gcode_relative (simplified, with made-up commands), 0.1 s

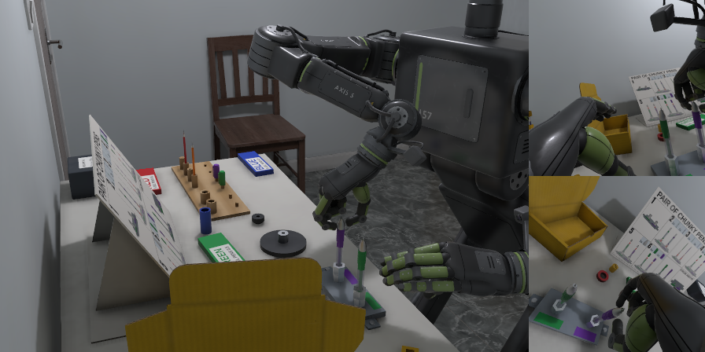R 375 17 119, 0 0 -100, 93 -37 0, 9, tips 13 30 106, 18 63 108, 6 44 65, -10 43 57, -22 41 52. L 396 201 122, 42 -67 -61, -74 14 -66, 96, tips 15 12 123, 21 -106 124, 4 -106 125, -13 -107 122, -28 -104 102. Base. Camera 967 656 600, -51 -76 -40, -83 56 -1

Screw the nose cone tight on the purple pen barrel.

T1 G91 G1 X0.0 Y0.0 Z0.0 A0.0 B0.0 C0.0 S9.2
T1 M100 (middle) 0.0 -0.4 1.5
T1 M100 (ring) 0.1 -1.2 0.6
T1 M100 (little) 0.4 -0.6 2.2
